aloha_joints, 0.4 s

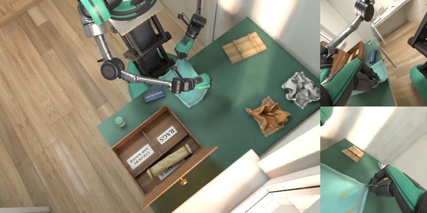R joints 48 18 -53 73 84 -50 -51, 534 61 911, 10 31 -95, 23 92 33, 0, tips 15 40 125, 24 50 125, 8 50 126, -10 43 56, -22 42 51. L joints 4 39 -26 128 63 -70 -37, 314 60 911, 3 -12 -99, -18 98 -13, 0, tips 13 -42 124, 25 -48 125, 3 -50 126, -10 -43 56, -22 -42 51. Torso joints 333. Base. Camera 953 -352 2203, -34 11 -93, 58 80 -12
[0.074, 0.679, -0.453, 2.231, 1.098, -1.223, -0.654, 0.00, 0.013, -0.042, 0.124, 0.025, -0.048, 0.125, 0.003, -0.050, 0.126, -0.010, -0.043, 0.056, -0.022, -0.042, 0.051, 0.833, 0.322, -0.922, 1.276, 1.462, -0.864, -0.888, 0.00, 0.015, 0.040, 0.125, 0.024, 0.050, 0.125, 0.008, 0.050, 0.126, -0.010, 0.043, 0.056, -0.022, 0.042, 0.051, 0.333, 0.000, 0.000, 0.000]

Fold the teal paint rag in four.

[-0.015, 0.739, -0.388, 2.181, 1.148, -1.175, -0.775, 0.00, 0.017, -0.061, 0.117, 0.021, -0.040, 0.122, 0.005, -0.040, 0.121, -0.011, -0.042, 0.056, -0.021, -0.041, 0.051, 0.822, 0.206, -0.944, 1.135, 1.454, -0.802, -0.960, 0.00, 0.017, 0.062, 0.117, 0.021, 0.042, 0.122, 0.005, 0.038, 0.120, -0.010, 0.043, 0.055, -0.022, 0.042, 0.051, 0.334, 0.000, 0.000, 0.000]
